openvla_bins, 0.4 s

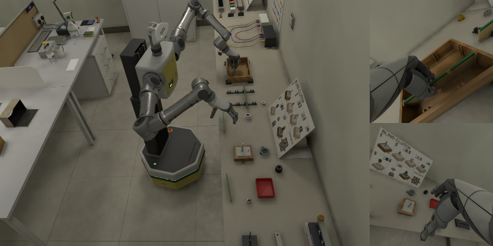R 202 -31 1529, 11 68 72, 95 15 -28, 104, tips 9 -10 133, 25 112 135, 7 113 135, -11 113 131. L 389 -445 2307, 12 72 68, -98 0 18, 9, tips 16 -36 134, 25 -62 135, 7 -61 135, -11 -46 60. Base. Camera 1445, -11 -68 -72

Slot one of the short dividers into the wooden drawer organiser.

128 128 128 128 128 128 255 128 128 128 128 128 128 128 128 128 128 128 128 127 124 124 128 128 128 45 128 130 128 128 124 129 128 123 129 128 130 135 128 128 128
